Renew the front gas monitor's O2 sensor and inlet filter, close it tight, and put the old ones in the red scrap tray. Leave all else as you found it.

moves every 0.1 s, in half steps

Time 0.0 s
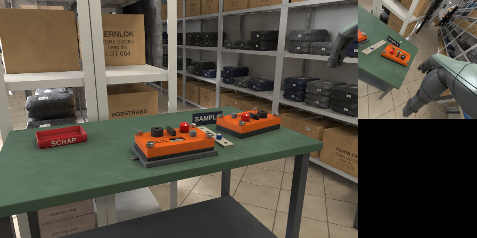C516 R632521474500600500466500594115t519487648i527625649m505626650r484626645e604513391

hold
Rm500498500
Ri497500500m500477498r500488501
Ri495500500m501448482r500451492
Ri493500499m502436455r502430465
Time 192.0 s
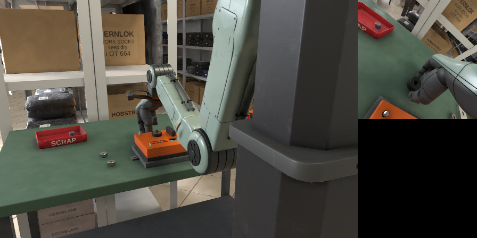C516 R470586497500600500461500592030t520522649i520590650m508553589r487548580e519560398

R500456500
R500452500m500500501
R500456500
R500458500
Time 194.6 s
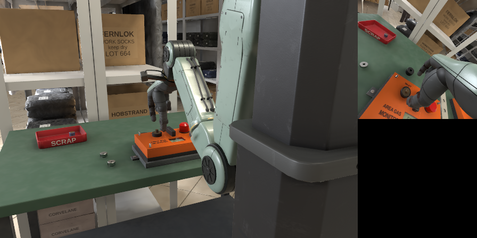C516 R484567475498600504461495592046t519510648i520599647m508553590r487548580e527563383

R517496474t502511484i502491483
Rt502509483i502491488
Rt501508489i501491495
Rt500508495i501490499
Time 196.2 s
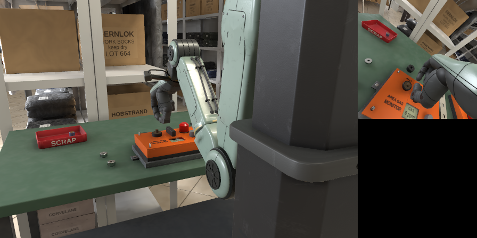C516 R486566472498600504461495592001t523541627i525569629m508552588r486549578e528564381

Rt499498502i498505502m500500502
Ri499502501r500500501
hold
Ri500501500
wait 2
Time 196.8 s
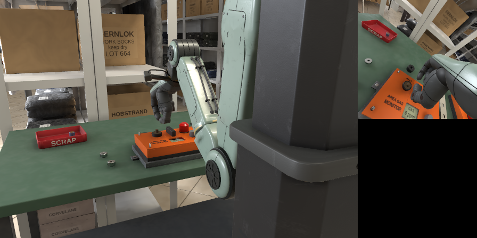C516 R486566472498600504461495592005t522539629i524573630m508552590r487548580e528564381

R490506492502500501500
R480512486
R485524490
R494536498
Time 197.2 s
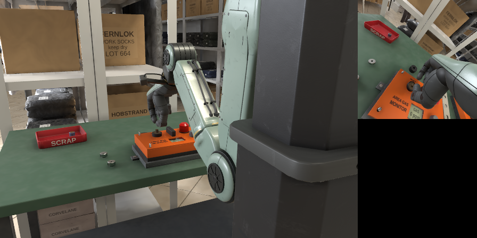C516 R483569470498600505461494592005t522539629i524574630m508552590r487548580e529564377

R500534500
R502524501
R502514501
R500508500
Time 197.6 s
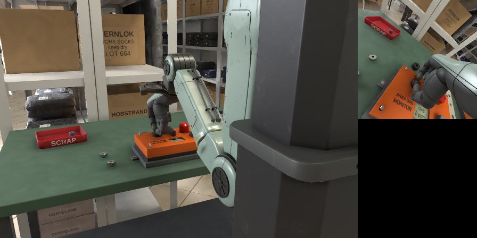C516 R483575470498600505461495592005t522539629i524574630m508552590r487548580e530564374

hold
hold
Rt500502500i500499500
Rt500505500i500495500
hold
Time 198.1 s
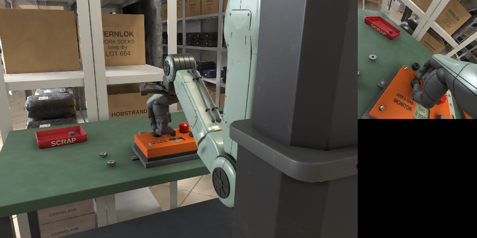C516 R483575470498600505461494592003t522541628i524573630m508552590r487548580e530564374

hold
Rt500497500i500495500
Rt500499499i500498499
Rt501505497i501495497m500500497r500500497
Rt502510496i502493496m500499496r500500496
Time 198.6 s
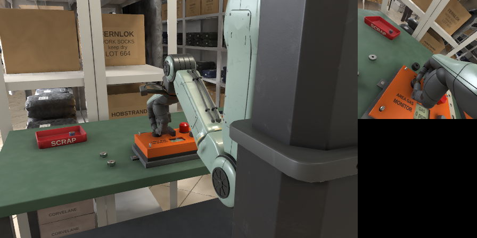C516 R483575470498600505461494592000t522542627i525568630m508552589r487548579e530564374

Rt502511496i502492496
Ri502491496m500500496r500500496
Rt501510496m500500496
Ri501490495m500500496r500500497
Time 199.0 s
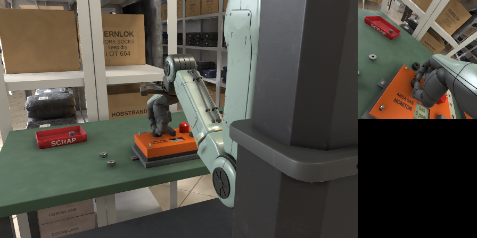C516 R483575470498600505461494592000t522544627i526567630m508552584r487548574e530564374

Rm500500496r500501497
hold
R500500500m500500496r500501497
R500496500
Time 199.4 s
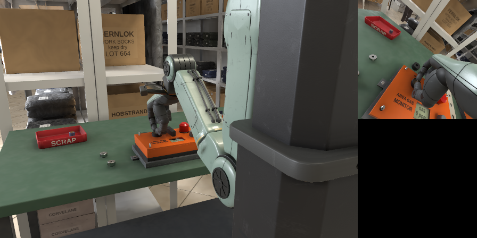C516 R483575470498600505461494592000t522544627i525568630m508552579r487549571e530564374

R500492500t502510496m500501497r500501497
R500488500
R500486500
R495484502500498500500m500501499r499502499
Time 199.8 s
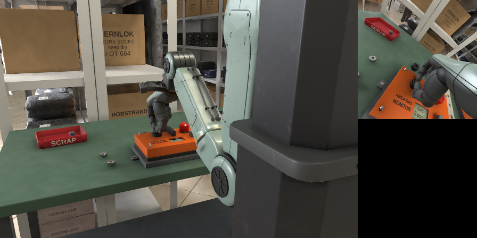C516 R483573470498600505461494592000t522544628i525568630m508553576r487550568e530564375

R465486508498486499500
R433492517499476497500
R414496522499470497500
R407498524498466499500
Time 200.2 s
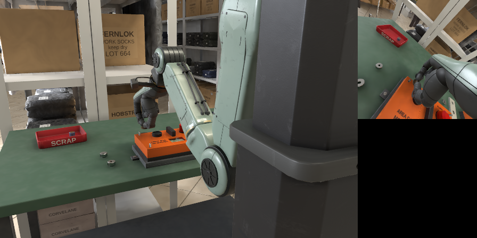C516 R470571473499600504447496585000t522544628i525568630m508554576r486552567e524563385

R405498523500466500500
R405498523500466500500
R405500523499466502500
R404500525499466502500
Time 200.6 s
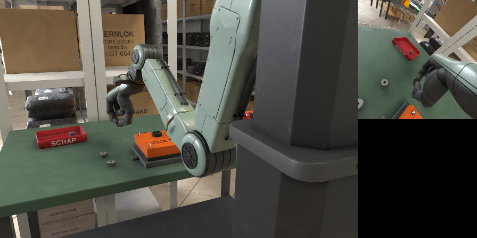C516 R449571478499600503426497568000t522544628i525568630m508554576r486552567e515559398

R404498525500466500500
R404498525500466500500
R405498523499466502500
R405498523499466502500
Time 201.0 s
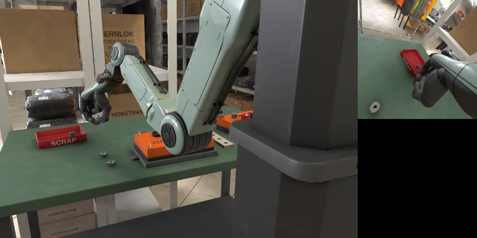C516 R428571483499600502411499546000t522544628i525568630m508554576r486552567e503552411

R404498525499468502500
R406500526500468500500
R412500521500468500500
R417498519499470502500
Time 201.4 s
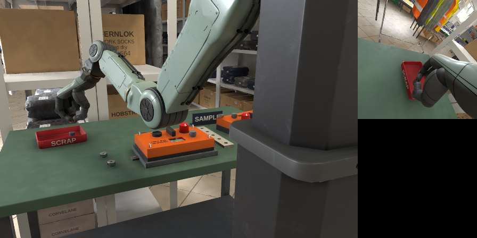C516 R407571488501600500402501522000t522544628i525568630m508554576r486552567e489539423

R431498518501476503500
R447498516501482503500
R460504510499486502500
R469512509499490502500
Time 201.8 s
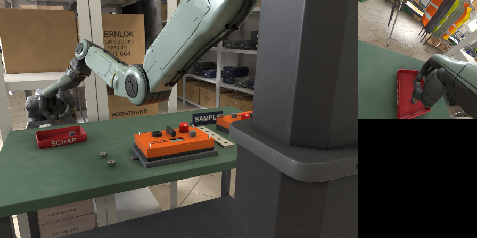C516 R394571491500600500400500506000t522544628i525568630m508554576r486552567e480527431

R480512507502494501500
hold
hold
hold
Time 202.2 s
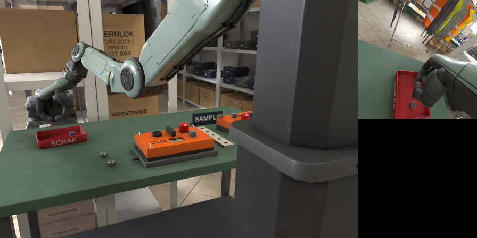C516 R391572492500600500400500504000t522544628i525568630m508554576r486552567e478525432

hold
R500502500
hold
hold
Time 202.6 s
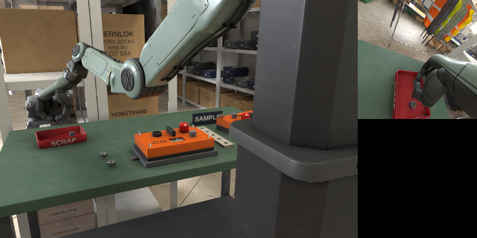C516 R391572492500600500400500504000t522544628i525568630m508554576r486552567e478525432

R500502500
R500522500500498500500
R502542501
R501552503
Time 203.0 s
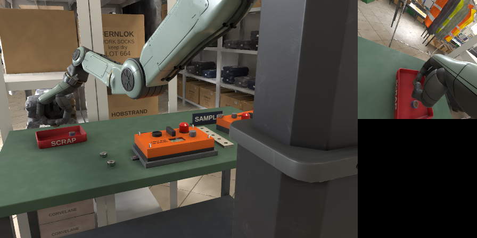C516 R392577492500600500400500503000t522544628i525568630m508554576r486552567e478525432

R499550502
R500544500
R501538498
R501526498
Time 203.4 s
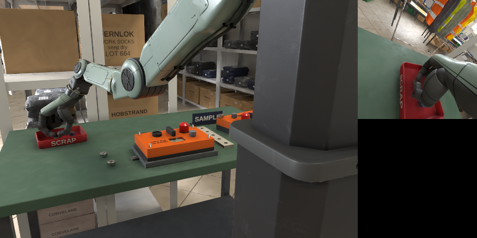C516 R391588492500600500400500503000t522544628i525568630m508554576r486552567e478525432

R500514500t502507497i501492496
Rt500503499i500497499
Rt500499500i500501500
R500500500
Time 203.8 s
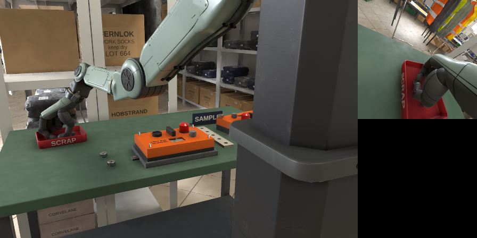C516 R391589492500600500400500503000t522543628i525568631m508554576r486552567e478525432

Rt500499500
Ri500501500
Rt500497500i500503500
Rt500497499
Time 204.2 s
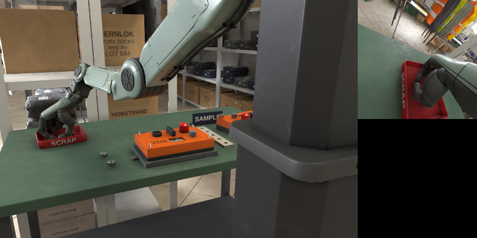C516 R391590492500600500400500503001t522542628i525570631m508554576r486552567e478525432

Rm500500501r500500501
Rt500499500i499501500m500499506r500498505
Rt500500501m500498509r500499506
Rm500498509r500499506
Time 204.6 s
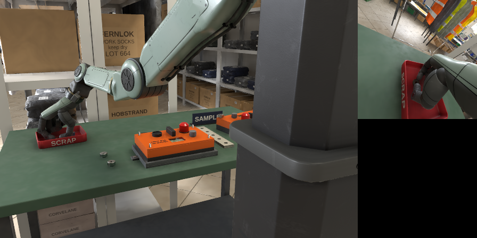C516 R391590492500600500400500503004t522539628i524572631m508552581r486551571e478525432

Rm500500507r501499506
Rm500501504r501498505
Rm500500503r500498504
R500496500m500500502r500499503
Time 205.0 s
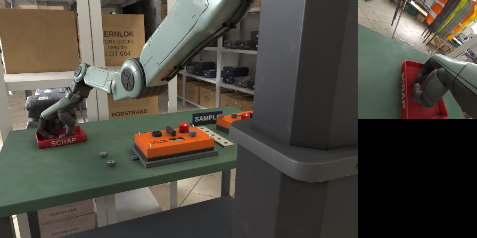C516 R391590492500600500400500503004t522540629i524573631m508552588r487549578e478525432

R502476501
R504456501
R514462508500504500500
R530478516500512500500
